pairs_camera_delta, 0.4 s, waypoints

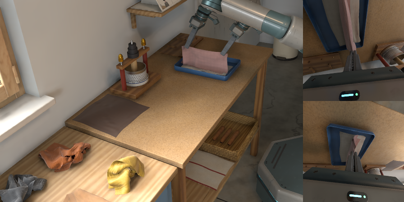R 377 -252 1974, -44 72 54, -42 36 -83, 2. L 194 -300 2047, -36 77 53, -43 36 -83, 2. Base. Camera 990, -7 -84 -54

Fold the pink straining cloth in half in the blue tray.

R: position x=+8 y=+2 z=+15 rotation rx=-3.3 ry=-0.3 rz=+1.0 grip=-2 | L: position x=+8 y=+3 z=+16 rotation rx=-3.2 ry=-0.3 rz=+0.8 grip=-2 | base forward=+0 left=+0 turn_left=+0.0
